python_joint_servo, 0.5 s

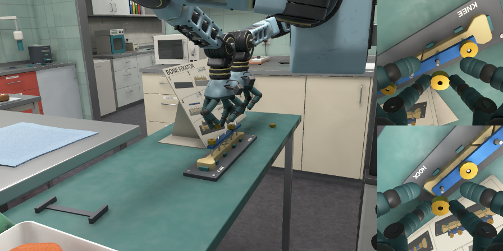R joints 77 49 -98 133 -109 83 -140, 317 -129 972, 0 0 -100, 69 72 0, 37, tips 19 -26 111, 19 26 111, -19 17 133, -19 -17 133. L joints 103 16 -120 120 -92 62 162, 321 22 970, 1 0 -100, 49 87 1, 36, tips 19 26 110, 19 -26 110, -19 -18 133, -19 18 133. Torso joints 801. Base. Camera -36 846 1239, 47 -84 -29, -88 -48 -5
right.servo_j([1.348, 0.859, -1.719, 2.323, -1.901, 1.446, -2.450])
right.gripper.move(0.037)
right.move_thumb(0.019, -0.026, 0.111)
right.move_index(0.019, 0.026, 0.111)
right.move_middle(-0.019, 0.017, 0.133)
right.move_ring(-0.019, -0.017, 0.133)
left.servo_j([1.801, 0.284, -2.087, 2.092, -1.614, 1.078, 2.824])
left.gripper.move(0.036)
left.move_thumb(0.019, 0.026, 0.110)
left.move_index(0.019, -0.026, 0.110)
left.move_middle(-0.019, -0.018, 0.133)
left.move_ring(-0.019, 0.018, 0.133)
torso.move(0.801)
base.move(0.000, 0.000, 0.000)

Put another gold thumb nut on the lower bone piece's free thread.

right.servo_j([1.352, 0.846, -1.722, 2.318, -1.899, 1.443, -2.481])
right.move_middle(-0.019, 0.004, 0.129)
right.move_ring(-0.019, -0.003, 0.128)
left.servo_j([1.798, 0.280, -2.084, 2.101, -1.610, 1.079, 2.880])
left.move_thumb(0.019, 0.025, 0.110)
left.move_index(0.019, -0.027, 0.111)
left.move_middle(-0.019, -0.004, 0.129)
left.move_ring(-0.019, 0.005, 0.128)
